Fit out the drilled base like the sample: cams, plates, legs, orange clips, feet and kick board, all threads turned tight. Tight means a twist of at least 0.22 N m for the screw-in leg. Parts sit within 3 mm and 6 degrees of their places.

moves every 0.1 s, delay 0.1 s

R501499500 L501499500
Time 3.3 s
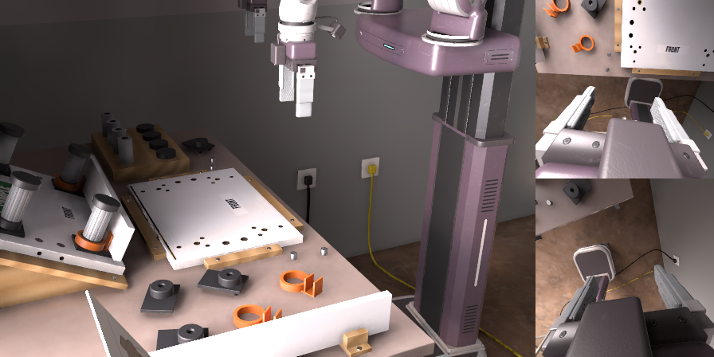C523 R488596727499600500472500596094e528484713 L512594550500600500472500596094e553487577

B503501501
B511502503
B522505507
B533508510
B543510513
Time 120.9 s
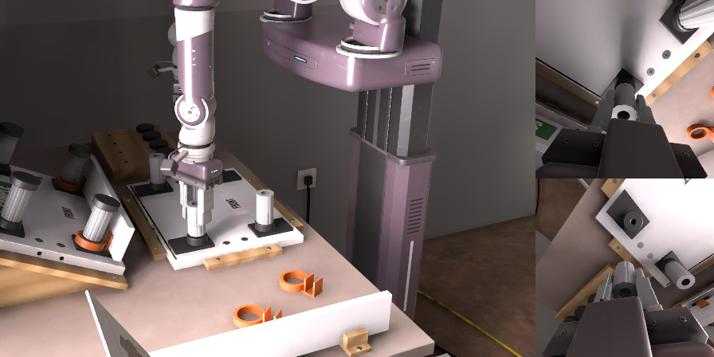C523 R454634628500600500499500400035e463508632 L464649539498600499566501424043e475523543

R542502477500463500500 L497500498500470498500
R532501483499472499500 L497498499500448500500
R520502489499482499500 L498499499500447500500
R509502495499491499500 L498499499500465500500
hold
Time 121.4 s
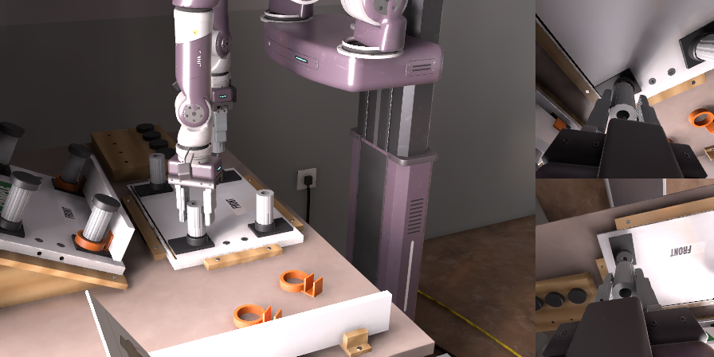C523 R468635619500600500542500409035e475509625 L463649538500600499598500482044e475523544

R502500501500500500500
hold
L502499501500500500500
hold
hold
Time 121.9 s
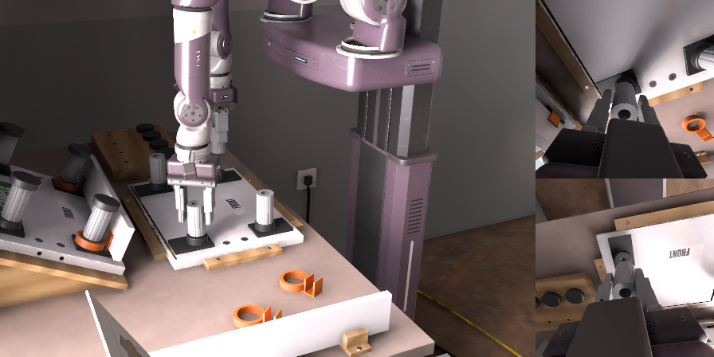C523 R468635619500600500542500409035e475509625 L463649539500600499599499483044e475523544

hold
hold
R501499501
hold
hold
hold
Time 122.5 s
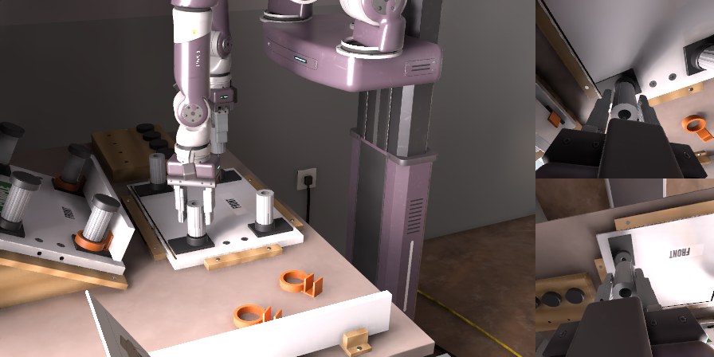C523 R468635619500600500542500409035e475509625 L463649539500600499599499483044e475523544

R500506502 L501500500499477500500
R499512503 L501500500499454501500
R499514502 L501499501499443501500
R500511501 L500499501500442501500
R500509501 L501499501500443500500
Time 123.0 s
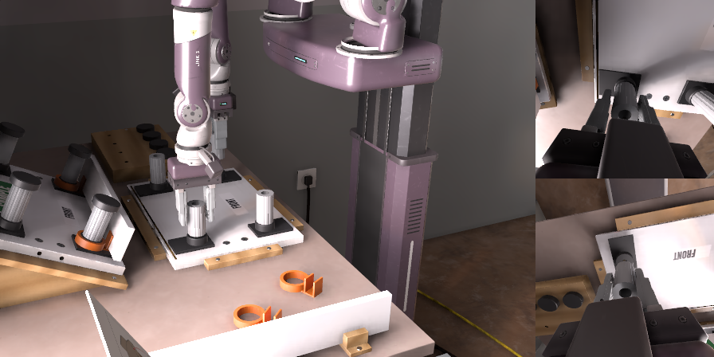C523 R468641620500600500542500409035e474514626 L463649539500600499584500554044e475523544

R500508500 L501499500499443500500
R501510500 L501499500499442500500
R501513500 L501499501499442501500
R501513501 L501499501500443501500
R501511501 L501499500500446501500
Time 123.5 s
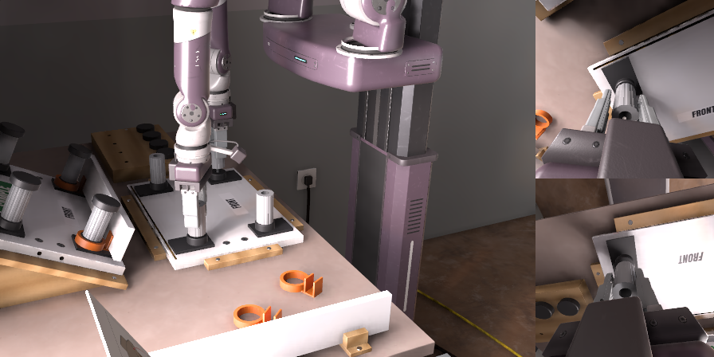C523 R467647620500600500542500409035e474521626 L463649539500600499497501600044e475523544

L502500500500465500500
R501502500
hold
hold
R501502500500523500500 L501499501499477500500
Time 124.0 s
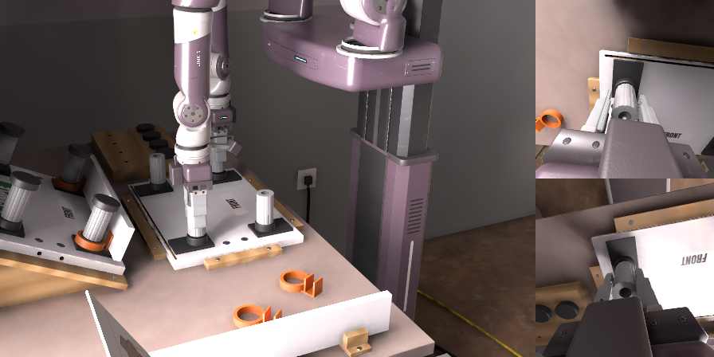C523 R467648620500600500542500409035e474522626 L463649538501600499467501594044e475523544

R501502500500546500500 L501499501499454501500
R501502500500557501500e501504500 L500499500499443501500e500500501
R501503500501558501500 L501499500500442501500
R501502500501558500500 L501499501500442501500
R501502501501558500500 L501499501500442501500
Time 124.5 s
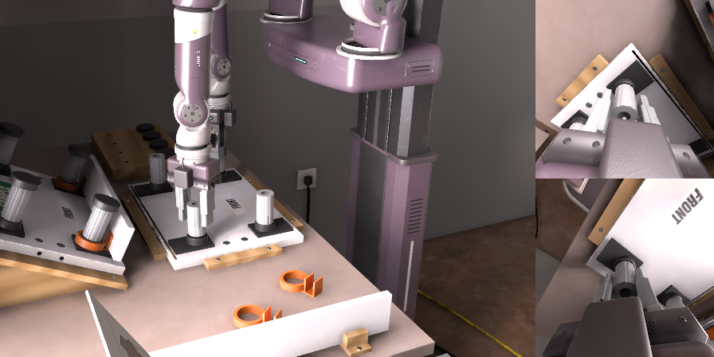C523 R467648620500600500452500412035e475522627 L463649538500600499404500528044e476523544

R501502501501558500500 L501499501499443500500
R501502501501558500500 L501499500499443500500
R501502501501558500500 L500499500499442501500
R501502501501558500500 L500499500500442501500
R502502501501559500500 L500499500500442501500
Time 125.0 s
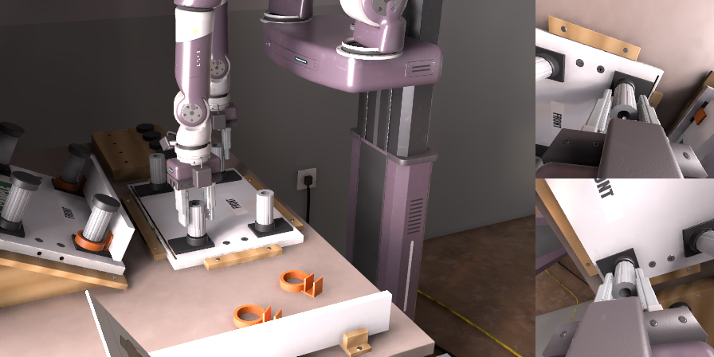C523 R467648620500600499400500496035e475522626 L463649539501600499427500432044e476524544

R502502501501558500500 L501499500500443501500
R502502501501558500500 L501499501500442501500
R502502501501558500500 L501499500500450501460
R502502501501558500500 L501499500499489500460
R502502501501558500500 L501499500499531500464
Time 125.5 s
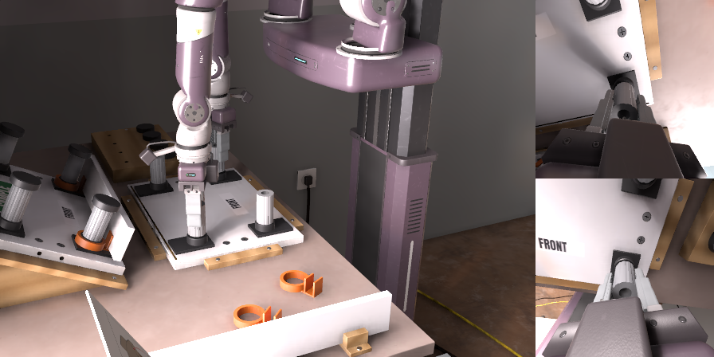C523 R467648620500600499446501584035e475522626 L463649539500600499497499400035e477524545

R503502502501558500500 L501499499500553499500
R503502501501558499500 L501499499500559499500
R503502501501558499500 L501499499500559499500
R503502501501558499500 L500499499500559499500
R503502501501558499500 L500500499500559499500
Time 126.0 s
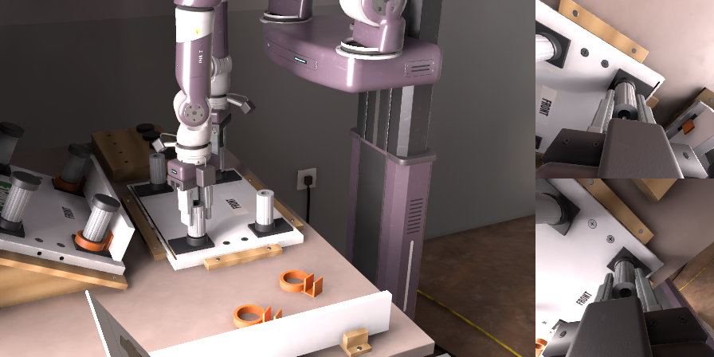C523 R467648620499600499544501590035e475522627 L463649539500600499415500448035e476523544

R503502501501558499500 L500500499500559499500
R503502500501558499500 L501499499499559499500
R503502500501559499500 L500499499499559499500
R503502500501559499500 L500499499499559498500
R502502500501558499500e490502492 L500499499500559498500e499501503
